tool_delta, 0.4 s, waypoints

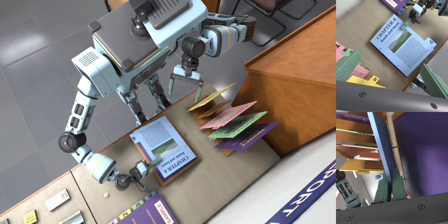R -66 1107 249, 79 25 56, -21 97 -15, 5. L 54 816 462, -16 81 -57, -93 8 37, 110. Base. Camera 1195, -2 90 43, 100 2 0

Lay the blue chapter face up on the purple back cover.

R498510504500501499496 L499499500 B500500500
